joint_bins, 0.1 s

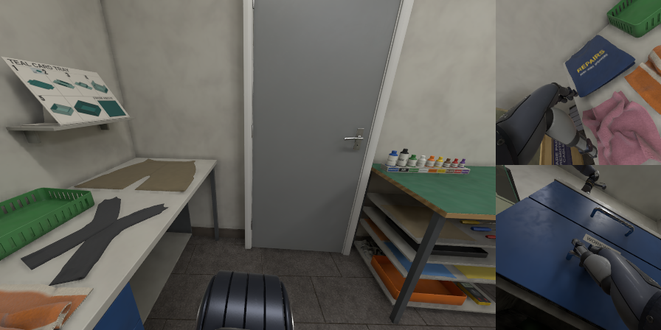R joints 2 1 -22 24 9 91 -2, 414 -126 35, 96 24 -17, 17 4 99, 0, tips 64 96 80, 23 80 105, 5 84 111, -14 78 105, -33 73 91. L joints 102 19 -74 89 66 -96 66, 582 23 566, 0 0 -100, -100 0 0, 96, tips 15 12 123, 21 -106 124, 4 -106 125, -13 -107 122, -28 -104 102. Torso joints 500. Base. Head -86 20. Camera 55 -92 835, 7 -94 -34, -100 -7 0

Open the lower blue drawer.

124 130 128 139 127 122 126 0 128 128 128 128 128 128 128 128 128 128 128 128 129 128 128 128 128 128 127 128 128 128 255 128 128 128 128 128 128 128 128 128 128 128 128 128 128 128 128 128 128 128 128 128
